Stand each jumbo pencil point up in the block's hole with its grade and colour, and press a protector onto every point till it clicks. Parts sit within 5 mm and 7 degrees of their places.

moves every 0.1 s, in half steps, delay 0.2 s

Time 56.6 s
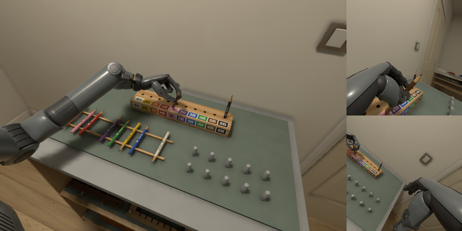C544 R587557293500600501532500595096t517487622i529606623m506607625r482607621e564532184 L513603386576546454439530427006t517464623i525441625m506443625r486457556e404604325

L609498513457470486500e600512479
L592502506468478491500
L571508499479484493500
L544510497490490498500
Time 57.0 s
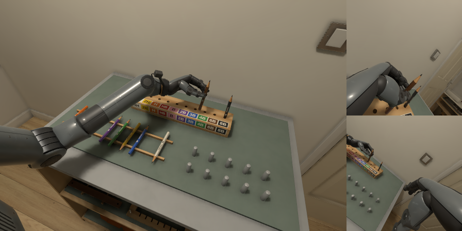C544 R587557293500600501532500595096t517487622i529606623m506607625r482607621e564532184 L538601389589522461459506409006t517464623i525441625m506443625r486457556e424605322

L522510497496494499500
hold
hold
hold
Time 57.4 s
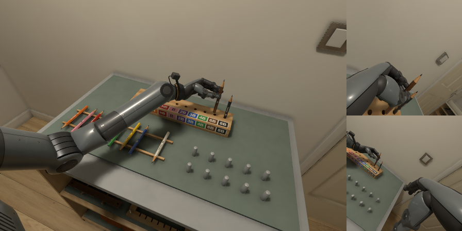C544 R587557293500600501532500595096t517487622i529606623m506607625r482607621e564532184 L547602389592517465464500407006t517464623i525441625m506443625r486457556e430605320

L500500500
L502500500502500500500
L502504500509500495500
L500508502515500490500
L498510502509500493500
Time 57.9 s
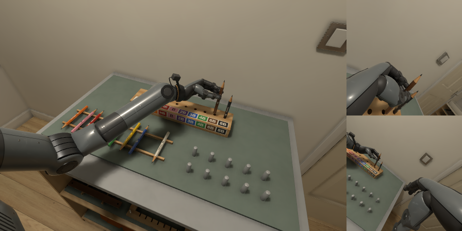C544 R587557293500600501532500595096t517487622i529606623m506607625r482607621e564532184 L547602389592517465464502407006t517464623i525441625m506443625r486457556e430605320

L498510500
L500512500
L500512500
L500510500
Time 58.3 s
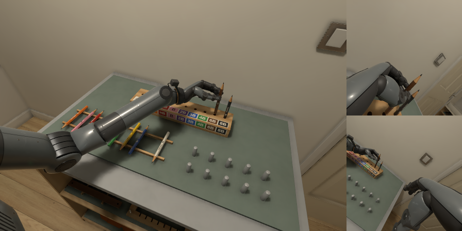C544 R587557294500600501532500595096t517487622i529606623m506607625r482607621e564532184 L547605389593515466465508407006t517464623i525441625m506443625r486457556e428605321

L498512500t500491497m500505498
L498510500
L500510500
L500510500
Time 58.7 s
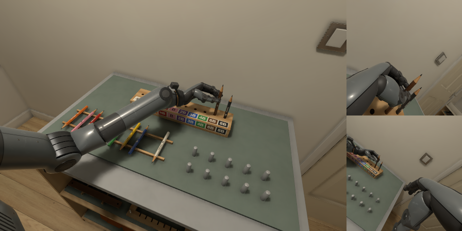C544 R587557294500600501532500595096t517487622i529606623m506607625r482607621e564532184 L547607389593515466465508407006t517464623i525441625m506443625r486457556e428605321

L500512500
L500512500
L500510500
L500510500
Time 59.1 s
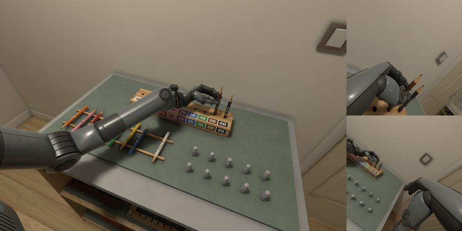C544 R587557293500600501532500595096t517487622i529606623m506607625r482607621e564532184 L547610389593515466465508407006t517464623i525441625m506443625r486457556e428605321

L500510500
L500510500
L500512500
L500512500
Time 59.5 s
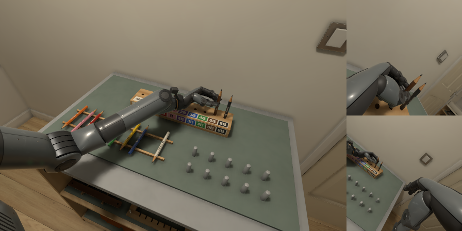C544 R587557293500600501532500595096t517487622i529606623m506607625r482607621e564532184 L547612389593515466465508407006t517464623i525441625m506443625r486457556e428605321

L500510500
L500508500
hold
hold
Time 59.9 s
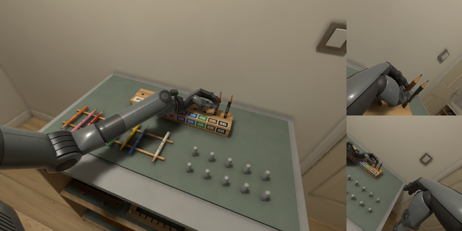C544 R587557293500600501532500595096t517487622i529606623m506607625r482607621e564532184 L547615389593515466465508407006t517464623i525441625m506443625r486457556e429605321

L498500500t501493498m500504498
L496500501t500497499i500502499m500502499
L490498504t500501500i500499500m500499500
L483496505502500500500t500501500m500499500
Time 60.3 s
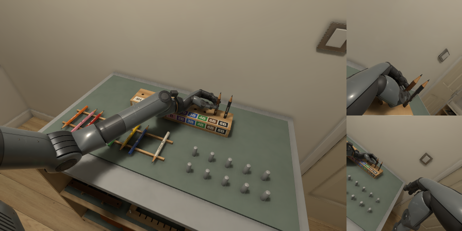C544 R587557293500600501532500595096t517487622i529606623m506607625r482607621e564532184 L547615389593515466465508407006t517464623i525441625m506442625r486457556e429605321

L472494504502502500500t500502500i500498500m500498500
L464492500504504501500t500503500i500497500m500496500r500501501
L455490483510510502500t500506500i500495500m500493500r500501505
L446490466519518505500r500503506
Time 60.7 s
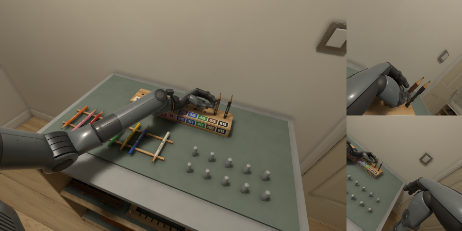C544 R587557293500600501532500595096t517487622i529606623m506607625r482607621e564532184 L541614390592516465463510407010t517466623i525439625m506440625r486457556e424606321

L438490455530526508500m500497500r500502507
L428492452536534511500r500501505
L413496463540538512500r500500504
L403498475545542513500
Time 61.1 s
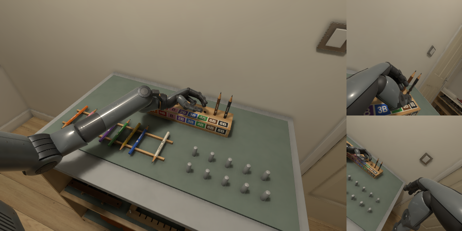C544 R587557293500600501532500595096t517487622i529606623m506607625r482607621e564532184 L527612381584530454447525419020t517471623i525435625m506435625r487460564e411607321

L400498481545542513500r500500502
L398500483545542513500
L398504483545544513500
L398508483545544513500
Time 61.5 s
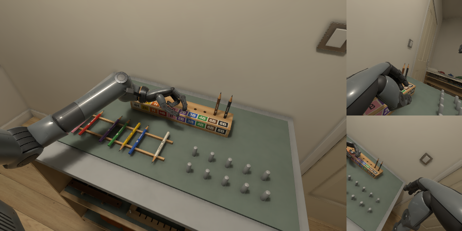C544 R587557294500600501531500595096t517487622i529606623m506607625r482607621e564532184 L505613376564555446423540450020t517471623i525435625m506435625r487460567e397603324

L400512481545542513500
L400516479545542513500e445468509
L398520479545542513500
L398522481545542513500
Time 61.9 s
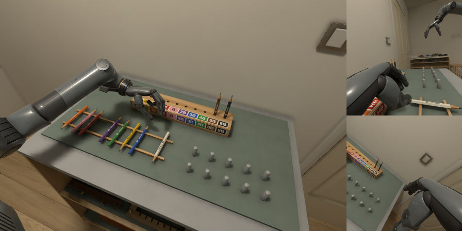C544 R587557294500600501532500595096t517487622i529606623m506607625r482607621e564532184 L482617372541578452410542490020t517471623i525435625m506435625r487460567e386597326

L410520481539538514500
L425516483532532511500
L446512488524524509500
L465508493515514506500
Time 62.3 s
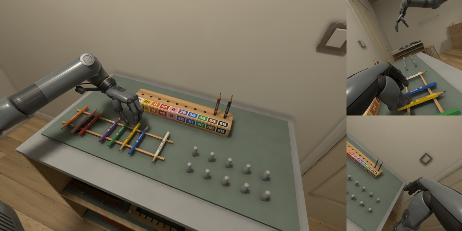C544 R587557293500600501532500595096t517487622i529606623m506607625r482607621e564532184 L462621368522593469408530526020t517471623i525435625m506435625r487460567e375592324

L484504498507506503500
hold
L500500500500502500500
hold
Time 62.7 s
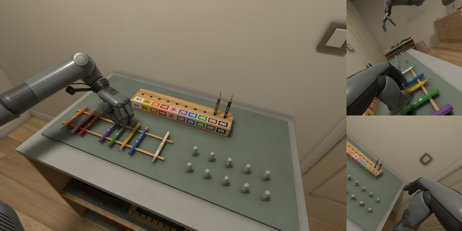C544 R587557293500600501532500595096t517487622i529606623m506607625r482607621e564532184 L457623368518595475410526534020t517471623i525435625m506435625r487460567e372590323

hold
L496506501
L492516503
L488528504500498500500
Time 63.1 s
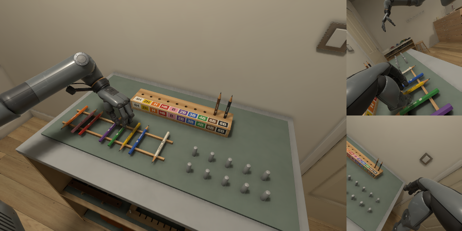C544 R587557293500600501532500595096t517487622i529606623m506607625r482607621e564532184 L457623368518595475410526535020t517471623i525435625m506435625r487460567e372590323

L486534504
L490534504
L496528503
L498520500
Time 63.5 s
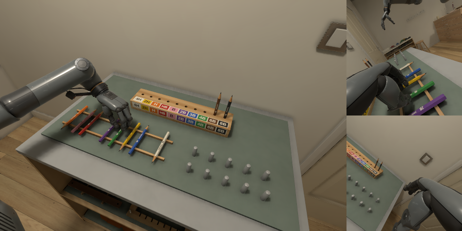C544 R587557293500600501532500595096t517487622i529606623m506607625r482607621e564532184 L454630369518595475410526534020t517471623i525435625m506435625r487460567e372592322

L500512500
L500506500
hold
hold
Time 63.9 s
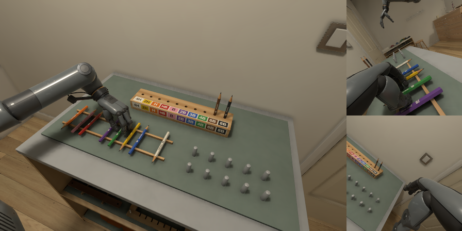C544 R587557293500600501532500595096t517487622i529606623m506607625r482607621e564532184 L454633369518595475410526534020t517471623i525435625m506435625r487460567e373593322

Lt500496500i500505500m500506499
hold
Lt500496500i500505500
Lt500496500i499505500m500504500
Li500505500m500504500
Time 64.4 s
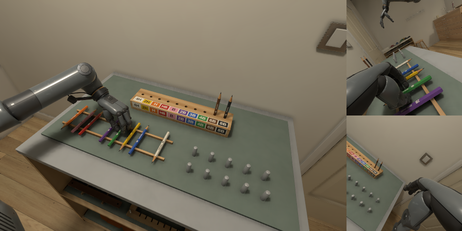C544 R587557293500600501532500595096t517487622i529606623m506607625r482607621e564532184 L454633369518595475410526534011t517468623i525439625m506440624r487460567e373593321

Lt500496500i499505500m500504500
Lt500499500i500501500m500500499
Lt501494498i500502499m500501499r500500499
Lt501490497i500504498m500503498r500500497
